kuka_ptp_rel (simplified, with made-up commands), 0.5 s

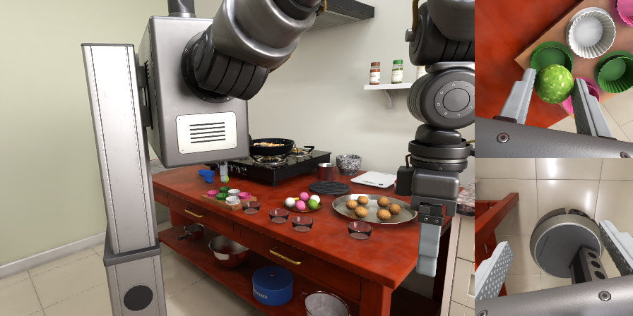R joints -18 117 -8 141 -53 -3 18, 280 -461 225, 1 1 -100, -82 -57 -1, 92. L joints 85 83 -118 127 -63 -19 -81, 283 479 89, 1 -1 -100, -49 -87 0, 39. Torso joints 794. Base. Camera -104 -727 451, 34 91 -21, 93 -36 -4

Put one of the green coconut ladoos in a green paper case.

R: PTP_REL {A1 0.21, A2 0.02, A3 -0.14, A4 0.23, A5 -0.03, A6 -0.10, A7 0.13}
L: PTP_REL {A1 -0.15, A2 0.50, A3 -0.03, A4 0.08, A5 0.21, A6 -0.12, A7 -0.50}
L: GRIP(38.5)
